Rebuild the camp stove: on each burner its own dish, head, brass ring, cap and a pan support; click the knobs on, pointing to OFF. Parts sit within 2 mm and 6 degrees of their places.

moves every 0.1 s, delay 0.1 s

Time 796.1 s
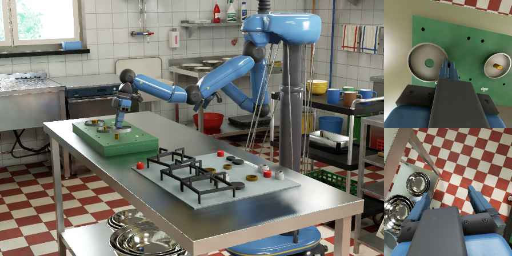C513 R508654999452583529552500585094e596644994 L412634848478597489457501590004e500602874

L489499510500503500500
L494500505500502500500
L498502502
L500505501
L500505500
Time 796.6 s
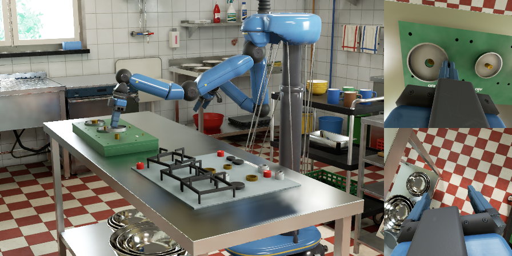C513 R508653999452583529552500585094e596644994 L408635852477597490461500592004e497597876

L500503500
hold
L501500500
hold
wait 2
L501502500501500501500
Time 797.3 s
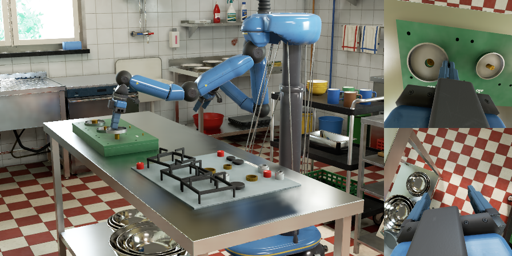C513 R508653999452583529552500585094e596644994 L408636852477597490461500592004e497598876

L502504500
L502505500
L500505500
L500507500
L500509500
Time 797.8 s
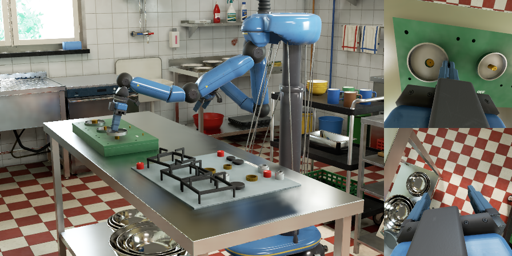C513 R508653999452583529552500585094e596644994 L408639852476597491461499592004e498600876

L501512500
L500511500
L500507500
L501504500
L501502500
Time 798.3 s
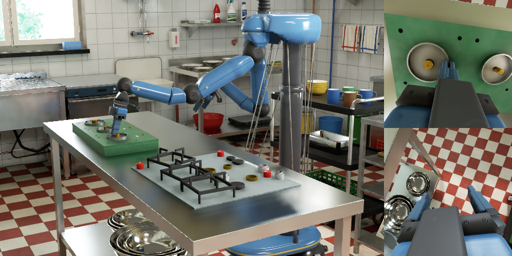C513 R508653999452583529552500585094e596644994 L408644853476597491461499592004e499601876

hold
hold
L500500500500500500513
hold
hold
hold
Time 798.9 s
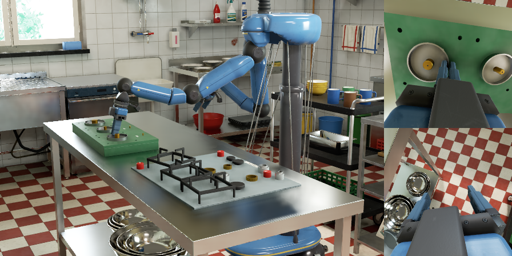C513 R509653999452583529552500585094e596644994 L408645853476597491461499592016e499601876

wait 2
L500497500
L500492500
L501485499
L502479499
L507480495500498500528
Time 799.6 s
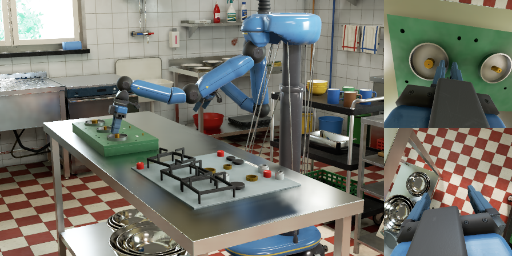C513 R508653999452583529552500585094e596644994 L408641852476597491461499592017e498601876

L516489489500496500500
L526498481500494500500
L535500474500492500500
L542500469500490501500
L545500467499489501500
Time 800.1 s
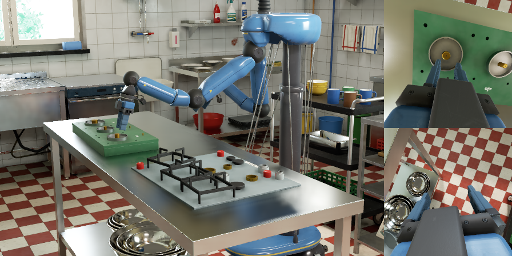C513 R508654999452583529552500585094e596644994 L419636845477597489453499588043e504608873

L546500467499489501500
L545500466499489502500
L545500466498489503500
L545500466497489503500
L545500466498489503500
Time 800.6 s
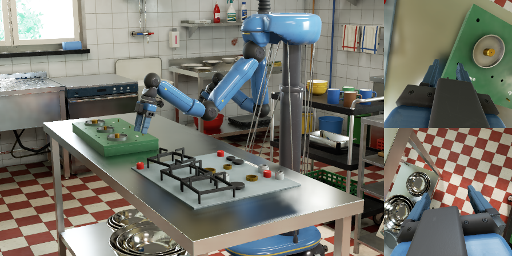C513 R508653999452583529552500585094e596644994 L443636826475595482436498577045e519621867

L545500466498489503500
L545500466498489502500
L545500467498489501500
L546500467499489500500
L546500467499489500500
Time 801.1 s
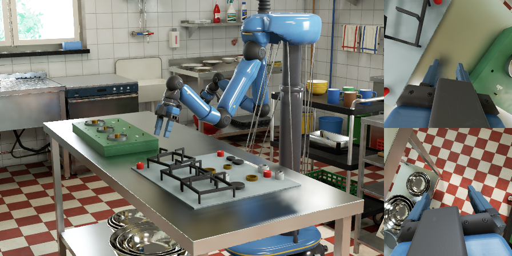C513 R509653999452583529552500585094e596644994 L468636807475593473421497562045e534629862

L546499467499489500500
L546500467499489500500
L546500467499489500500
L546499467499489500500
L546499467499489499500
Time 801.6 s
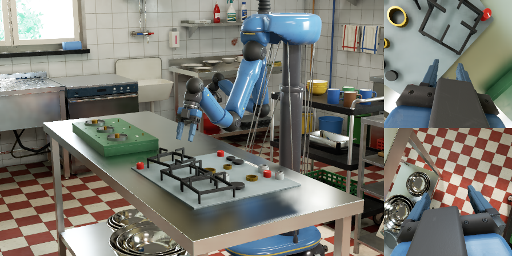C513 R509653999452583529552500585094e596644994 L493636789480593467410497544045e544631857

L546500467499489499500
L546500467500489499500
L546500467500489499500
L546499467500489499500
L546500468501489499500
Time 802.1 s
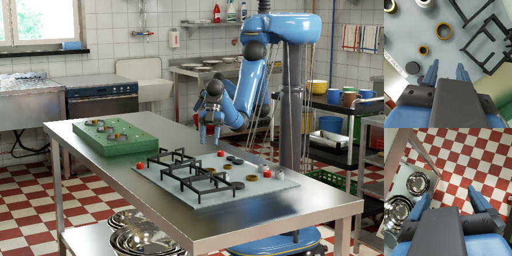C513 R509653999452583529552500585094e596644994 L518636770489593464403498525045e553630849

L546500468502489499500
L546500469502489499500
L547499469502489499500
L547499468502489499500
L546499468501489499500
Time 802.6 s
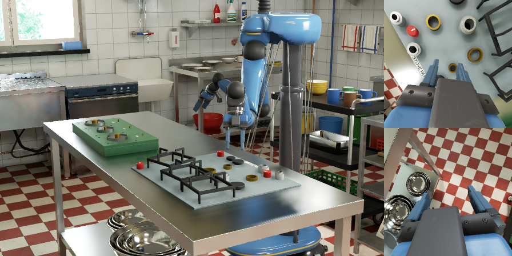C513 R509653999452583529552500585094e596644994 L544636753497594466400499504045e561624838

L546500468500489499500
L546500468499489499500
L545499469499489499500
L542502471499490499500
L536508475499491500500
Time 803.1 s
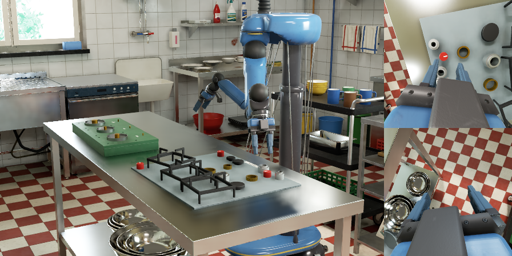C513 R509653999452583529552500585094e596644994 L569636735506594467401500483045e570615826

L526515482499493500500
L514522489
L505521495499499499500
L501513499
L500506500
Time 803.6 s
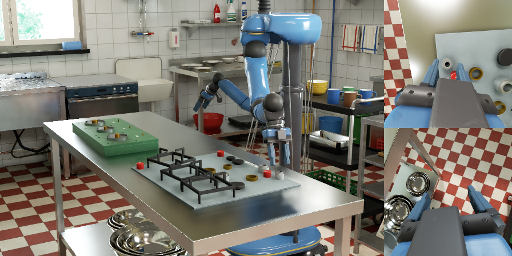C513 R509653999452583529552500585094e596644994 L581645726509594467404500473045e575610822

hold
hold
hold
L499505501
L498510501
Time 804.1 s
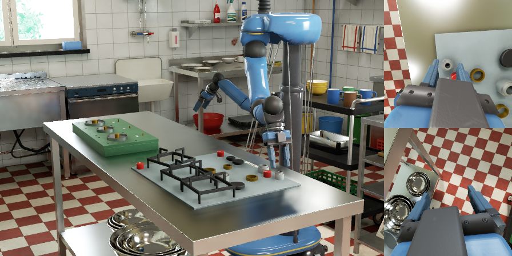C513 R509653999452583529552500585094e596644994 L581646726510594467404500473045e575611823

L498513501
L499514500
L500513500
L500510500
L500507500
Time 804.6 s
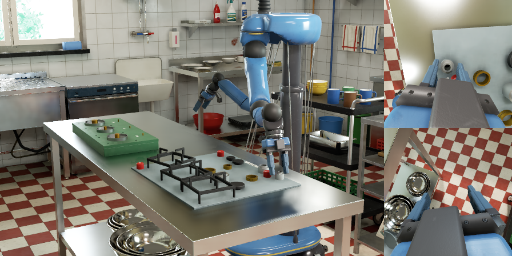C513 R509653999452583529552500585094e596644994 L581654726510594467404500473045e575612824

L500504500
hold
hold
L501500500500500500460
L500500500500500500460
L500499500500500500460
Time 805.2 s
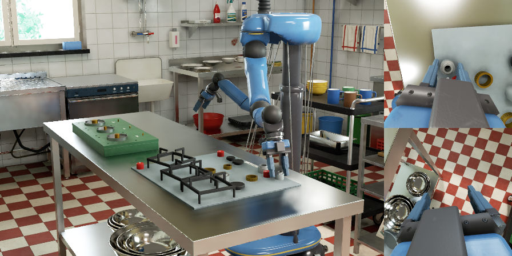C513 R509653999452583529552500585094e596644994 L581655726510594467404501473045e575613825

L500499500500500500462
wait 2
L500498500
L500494501
L499487502
L494474505500501500500
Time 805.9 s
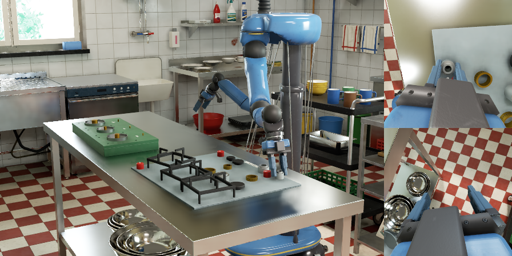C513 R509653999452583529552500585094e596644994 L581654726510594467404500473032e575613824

L487462509500503500500
L478461517500505500500
L470467525501507500500
L463479530501509500500
L458490532500510500500
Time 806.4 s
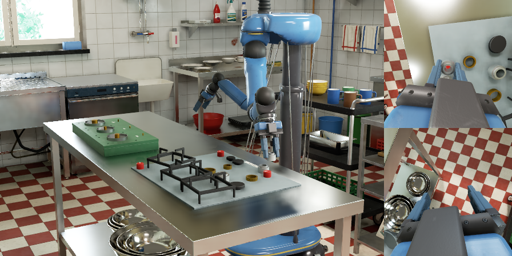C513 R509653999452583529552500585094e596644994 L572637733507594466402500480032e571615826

L456498534499510501500
L456500535499510501500
L457501535498511500500
L456501534497511500500
L456501534497510501500
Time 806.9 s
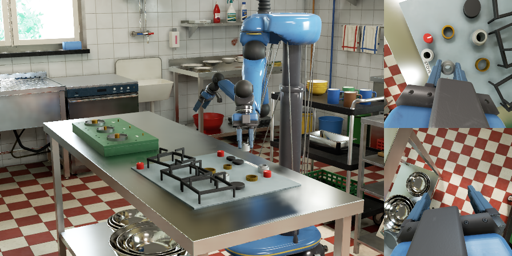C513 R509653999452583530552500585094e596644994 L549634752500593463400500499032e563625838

L456500533498510502500
L456500533498510502500
L457500534498510501500
L457500534499511501500
L457499534499511501500
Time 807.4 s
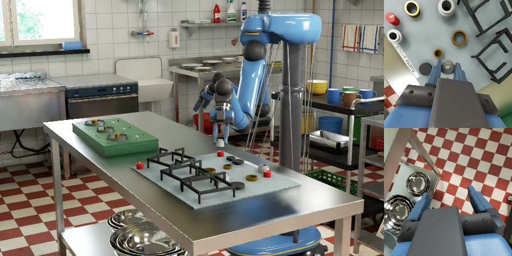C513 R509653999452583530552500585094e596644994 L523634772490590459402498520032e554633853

L457499534499510501500
L457500535500510501500
L457500534501510500500
L457500534501510500500
L457500534500510501500
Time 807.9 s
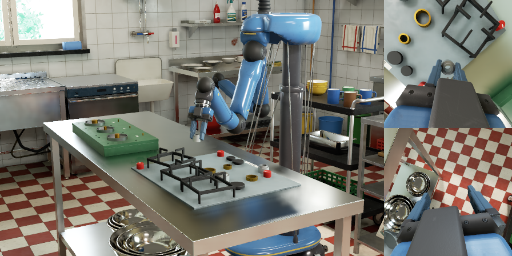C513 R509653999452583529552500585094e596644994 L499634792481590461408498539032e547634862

L457500535500511501500
L457500535501511500500
L457499535501510500500
L457499535501510500500
L457500534501511500500
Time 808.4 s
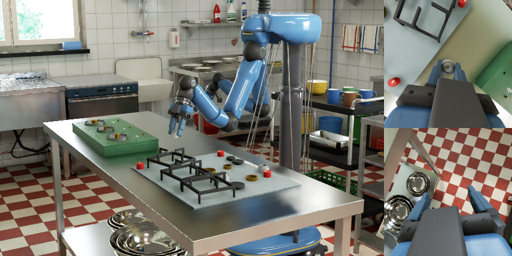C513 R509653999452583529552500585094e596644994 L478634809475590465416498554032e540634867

L458500535501511500500
L458499535501510500500
L458499535501510499500
L458500535501510498500
L458500535501510497500
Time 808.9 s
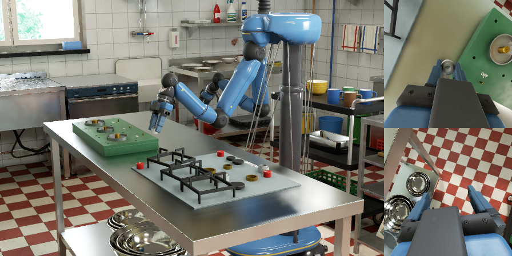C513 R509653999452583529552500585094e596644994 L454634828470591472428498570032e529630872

L458499535502511497500
L459499535502511497500
L459500535501510498500
L458500535501510499500
L458499535500510499500
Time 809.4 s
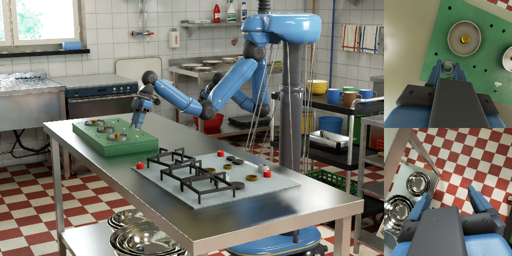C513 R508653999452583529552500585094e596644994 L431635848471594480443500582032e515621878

L458499535500510500500
L458499535500510501500
L458499534500510501500
L460499532500510500500
L465499529500509500500
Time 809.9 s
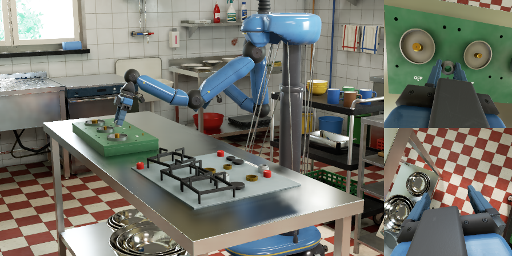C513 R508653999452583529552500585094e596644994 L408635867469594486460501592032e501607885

L470499524501508501500
L477499518501506501500
L483498513500504501500
L490499508
L495500503500501501500
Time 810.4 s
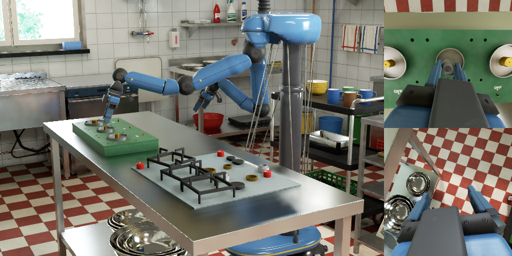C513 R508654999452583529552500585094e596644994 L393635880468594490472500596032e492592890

L498502501
L499502499
L500502499
hold
L501501500
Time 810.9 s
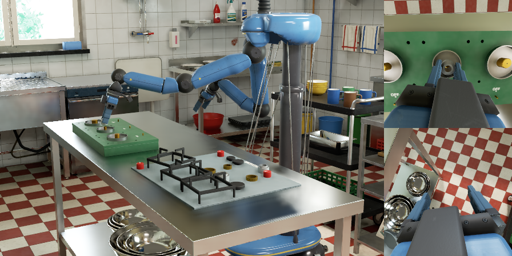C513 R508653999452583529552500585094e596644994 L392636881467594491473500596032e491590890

hold
hold
hold
L501502500
L502504501
L501505501
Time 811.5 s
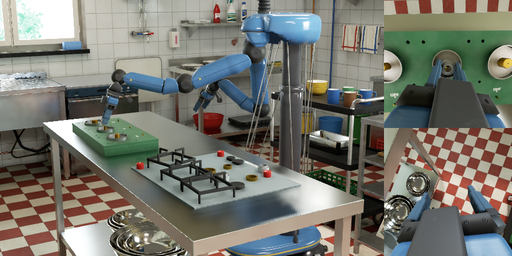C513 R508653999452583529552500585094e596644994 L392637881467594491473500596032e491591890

L500506500
L500507500
L501508500
L501508500
L500508500
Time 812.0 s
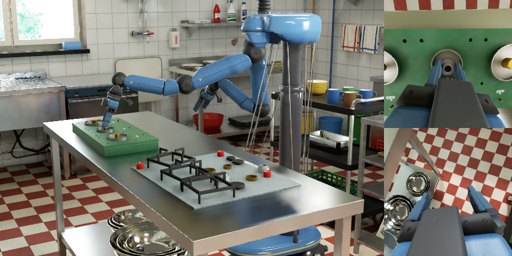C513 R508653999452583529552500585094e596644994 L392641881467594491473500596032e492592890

L500506500
L500504500
hold
hold
L501500500500500499513
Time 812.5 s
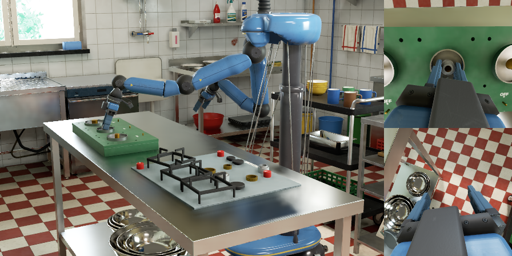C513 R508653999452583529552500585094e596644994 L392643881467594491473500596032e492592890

hold
L500500500500500500500
hold
hold
hold
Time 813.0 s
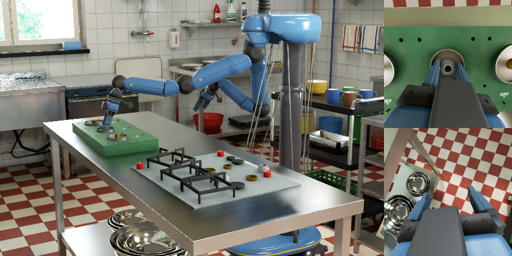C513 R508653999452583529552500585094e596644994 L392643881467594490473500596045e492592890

L500499500
L501494500
L501488500
L501481500
L502477498500500500520
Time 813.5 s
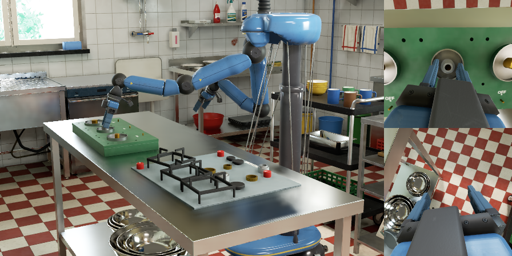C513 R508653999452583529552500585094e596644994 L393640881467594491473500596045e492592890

L507482492500499500500
L514492484500498500500
L522499473500496500500
L529500465500495500500
L534500461500494500500
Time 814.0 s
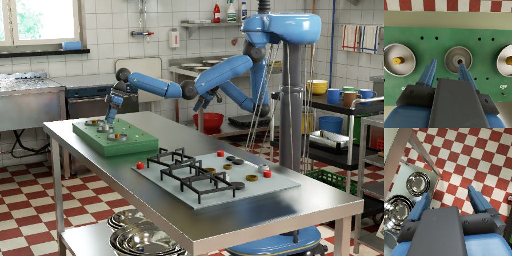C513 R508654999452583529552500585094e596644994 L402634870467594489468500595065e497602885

L536500459500494500500
L536500458500494499500
L536500458500494499500
L536500458500494500500
L536500458500494500500
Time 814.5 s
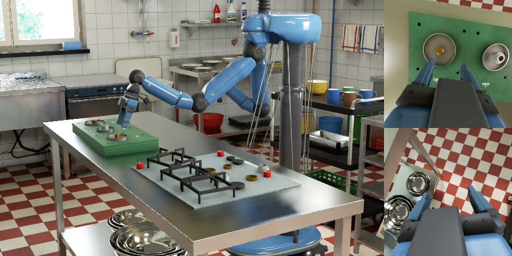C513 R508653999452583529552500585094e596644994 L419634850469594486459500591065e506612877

L536500458500494499500
L536500458500494499500
L536500458500494500500
L536500458500494500500
L536500459500494499500
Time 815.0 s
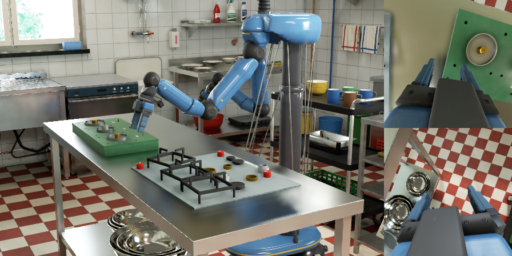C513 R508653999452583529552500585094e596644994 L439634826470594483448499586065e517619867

L536500458499494499500
L536500458499494500500
L536500459500494500500
L536499459500493500500
L535499458500493500500
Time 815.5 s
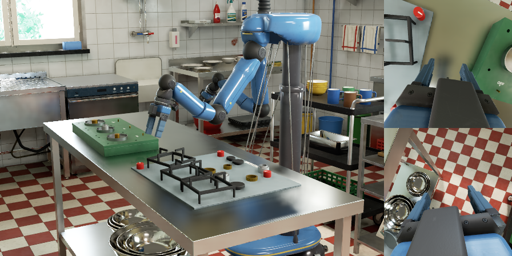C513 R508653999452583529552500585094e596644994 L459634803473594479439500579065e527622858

L536500458500494500500
L536500458500494500500
L536499459500494500500
L536499459499494499500
L536500458499494499500
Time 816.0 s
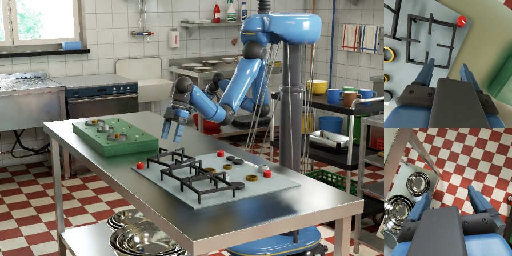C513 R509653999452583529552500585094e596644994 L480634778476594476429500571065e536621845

L536500458500494500500
L537499458500494500500
L537500459500494500500
L536499459499494500500
L536499459499494500500
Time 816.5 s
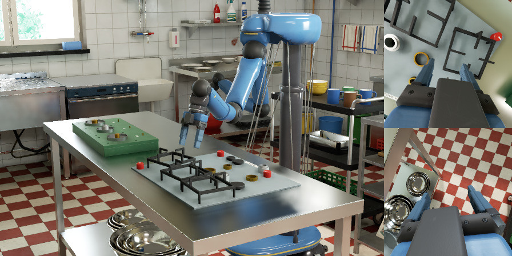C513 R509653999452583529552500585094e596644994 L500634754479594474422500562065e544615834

L536499459500494500500
L536500459500493500500
L536500459499494500500
L535502460499494500500
L530508466500495500500
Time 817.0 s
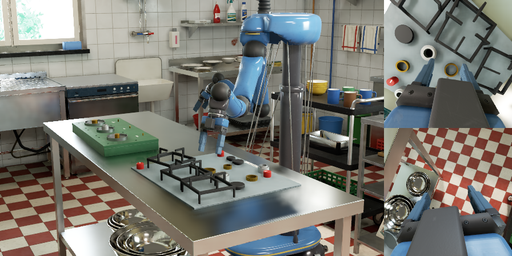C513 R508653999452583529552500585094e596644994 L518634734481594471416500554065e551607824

L524516473500496500500
L514523482
L507525491499499499500
L502519497499499499500
L500510500
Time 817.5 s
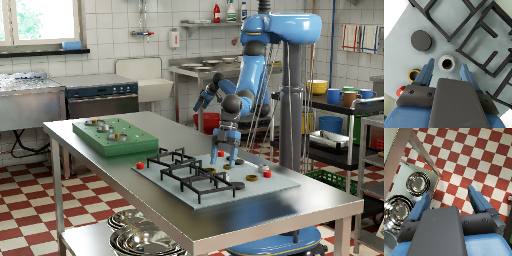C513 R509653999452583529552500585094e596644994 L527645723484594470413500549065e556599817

hold
L499501501
hold
L500500500
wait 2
L500504501
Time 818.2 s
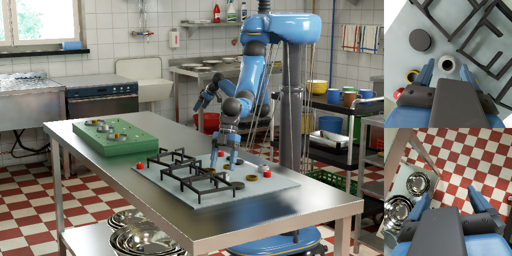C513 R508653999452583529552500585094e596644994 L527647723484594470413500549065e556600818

L500509501
L499513500
L499514500
L500513500
L500511500
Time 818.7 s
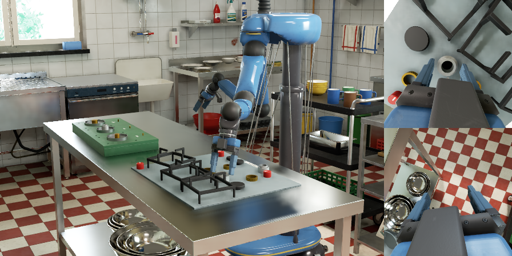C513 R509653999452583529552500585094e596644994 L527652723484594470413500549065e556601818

L500506500
L500503500
hold
hold
L500499500500500500460
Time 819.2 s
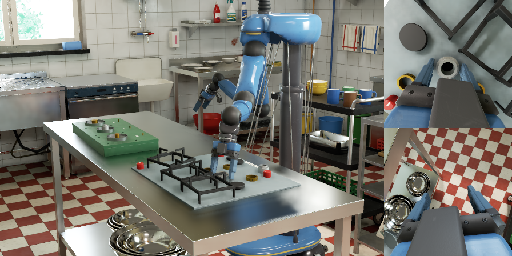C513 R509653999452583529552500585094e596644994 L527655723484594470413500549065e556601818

L500500501500500500460
L500500501500500500460
hold
hold
L500500500500500501460
L500499500500500501490
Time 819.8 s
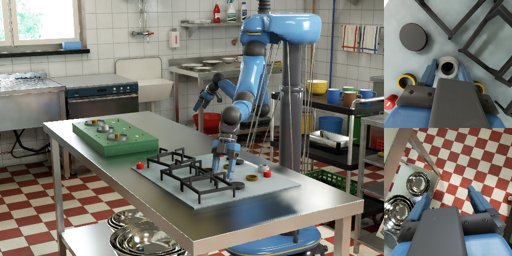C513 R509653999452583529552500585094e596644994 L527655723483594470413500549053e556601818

L501495500500500500490
L501489500500500500490
L500477500
L500465500
L500460500
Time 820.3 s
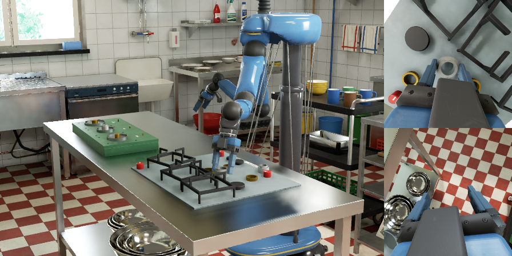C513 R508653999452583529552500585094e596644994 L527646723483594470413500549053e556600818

L500462500
L500473500
L500485500
L500494500
hold
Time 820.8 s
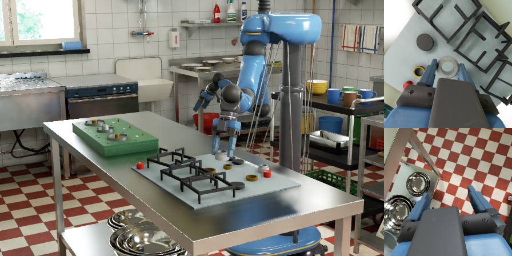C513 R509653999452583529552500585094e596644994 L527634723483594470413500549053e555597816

L500499500
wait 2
B502497500
B506491500
B511485500
B515479500
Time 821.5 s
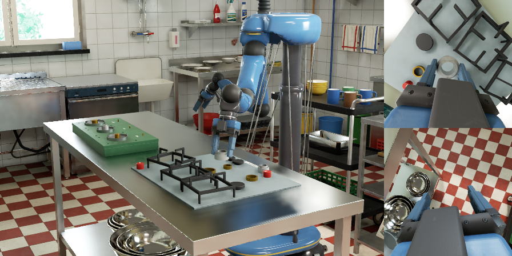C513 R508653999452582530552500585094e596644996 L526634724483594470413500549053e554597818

B519472501
B523467501
B527462501
B530458500
B532454500
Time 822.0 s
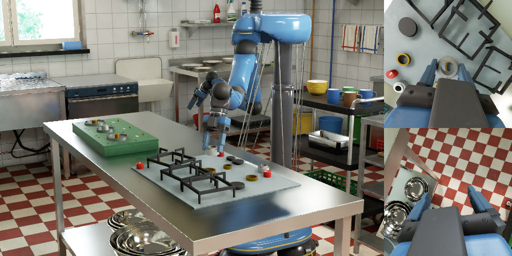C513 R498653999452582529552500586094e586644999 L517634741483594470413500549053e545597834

B535451501
B537448501
B538445501
B539443501
B541442501
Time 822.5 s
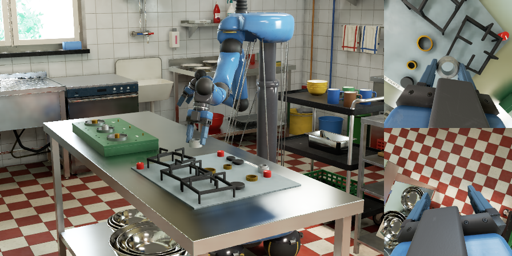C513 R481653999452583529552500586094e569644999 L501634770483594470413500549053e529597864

B541443501
B541443501
B539444501
B538445500
B537447500
